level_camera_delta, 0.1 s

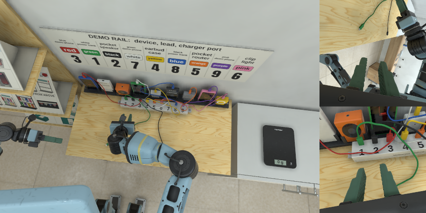R -171 1028 268, 7 66 75, 100 -6 -4, 27. L -463 947 133, 86 50 -11, 50 -86 -7, 22. Base. Camera 1123, 0 95 30, 100 0 0

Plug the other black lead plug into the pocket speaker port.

R538486459470492496500 L500501500500500500500
